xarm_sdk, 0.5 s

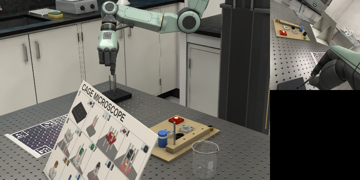R 501 -246 136, 6 6 -100, 74 67 8, 0, tips 19 46 149, 22 65 151, 8 54 76, -13 51 67. Camera 1519 1018 660, -63 -69 -36, -73 68 -3
arm.set_servo_cartesian([500.7, -245.6, 136.3, 175.4, -0.4, 132.4])
arm.set_gripper_position(0)
arm.move_thumb(19.3, 45.7, 148.7)
arm.move_index(21.9, 65.3, 150.6)
arm.move_middle(7.8, 54.5, 75.9)
arm.move_ring(-13.4, 51.5, 67.4)

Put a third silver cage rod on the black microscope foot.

arm.set_servo_cartesian([499.1, -246.2, 120.7, 174.3, -0.7, 132.6])
arm.move_thumb(20.4, 53.4, 146.1)
arm.move_index(22.9, 57.5, 147.3)
arm.move_middle(7.8, 53.6, 76.3)
arm.move_ring(-13.3, 51.1, 67.6)
